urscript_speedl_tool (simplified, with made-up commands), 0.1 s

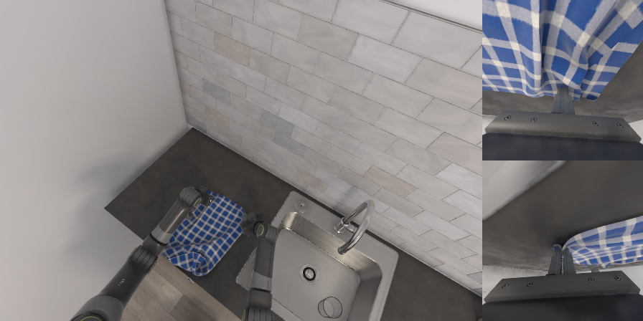R 78 1075 417, -35 73 58, -85 1 -52, 4. L -106 1079 523, 21 86 46, -91 0 42, 0. Camera 1267, 5 83 56, 100 -6 0

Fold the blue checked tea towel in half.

right: speedl(in_tool([0.000, 0.000, 0.000, 0.00, 0.00, 0.00]), a=5)
right: rq_move(243)
left: speedl(in_tool([0.000, 0.000, 0.000, 0.00, 0.00, 0.00]), a=5)
left: rq_move(255)
